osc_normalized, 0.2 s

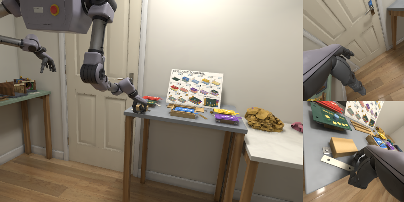R 305 -349 -1, 0 0 -100, 66 -75 0, 5, tips 15 31 108, 22 58 110, 5 44 69, -11 40 61, -27 38 56. L 291 342 216, 0 0 -100, -100 0 0, 96, tips 15 12 123, 26 -105 124, 5 -106 125, -16 -106 122, -40 -102 103. Base. Camera -895 -725 400, 94 24 -24, 26 -96 7

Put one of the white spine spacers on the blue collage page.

[-0.008, -0.001, 0.009, 0.000, 0.000, 0.000, 1.00, -0.001, 0.013, 0.001, -0.006, -0.007, -0.003, 0.000, 0.000, -0.017, 0.000, 0.006, -0.015, 0.000, 0.000, -0.006, 0.000, 0.000, 0.000, 0.000, 0.000, 0.000, -1.00, 0.000, 0.000, 0.000, 0.000, 0.000, 0.000, 0.000, 0.000, 0.000, 0.000, 0.000, 0.000, 0.000, 0.000, 0.000, 0.000, 0.000, 0.000]
